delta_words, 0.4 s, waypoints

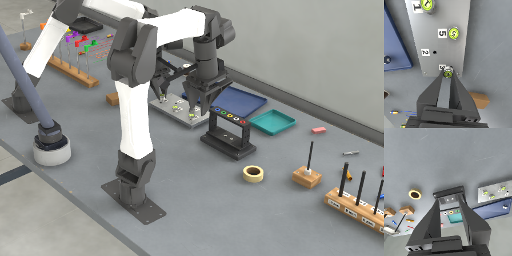R 34 726 1330, 12 99 10, -65 0 76, 42. L -75 846 1631, 5 100 3, -84 5 -53, 19. Camera 885, 1 51 86, 100 -3 0

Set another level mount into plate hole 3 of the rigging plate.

R right 0 L left 4 down 7 near 4 tipnear 1 cw 4 tipleft 1 close 5
